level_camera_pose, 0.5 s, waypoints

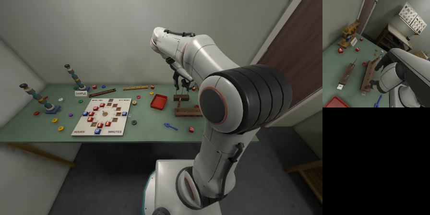R 134 430 516, -1 100 -1, 99 1 -17, 25, tips 21 35 177, 21 99 178, 9 62 105, -14 57 94, -30 55 84. Base. Head 0 50. Camera 1410, 0 77 64, 100 0 0
R534608379499600499599501483025t500500500i500500500m500500500r500500500l500500500 B500500500 E500500

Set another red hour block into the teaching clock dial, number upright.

R533607379499600499599500483024i499499500 B500419500 E501500
